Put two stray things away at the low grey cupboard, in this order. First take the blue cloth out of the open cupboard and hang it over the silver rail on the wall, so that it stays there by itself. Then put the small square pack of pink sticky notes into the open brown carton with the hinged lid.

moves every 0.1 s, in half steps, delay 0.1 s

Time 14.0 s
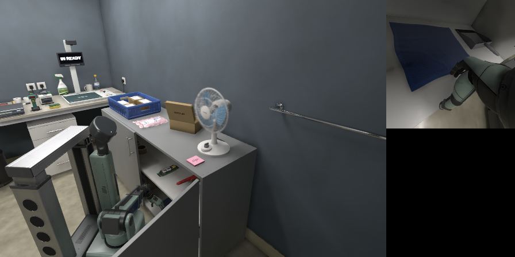C524 R428832589493599511595510471080t515499624i521595625m504595625r488595622e401771564

R568534557474524493500
R552526548478518495500
R540520538482514497500
R523512525488508500500
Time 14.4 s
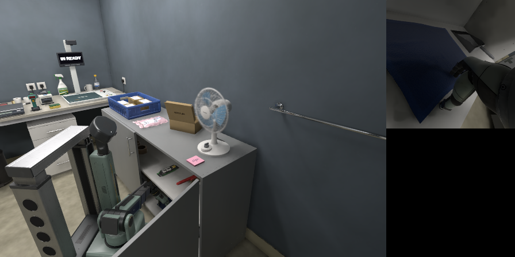C524 R438837597497600499592502460080t515499624i521595625m504595625r488595622e408777582

R511504512
hold
hold
hold
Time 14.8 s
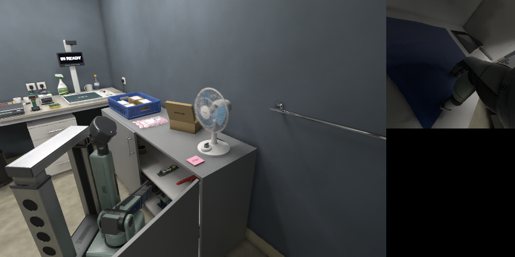C524 R439838598497600496591501458080t515499624i521594625m504595625r488595622e410778585

hold
hold
R498498502
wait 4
R502502500
R504506498502502500500
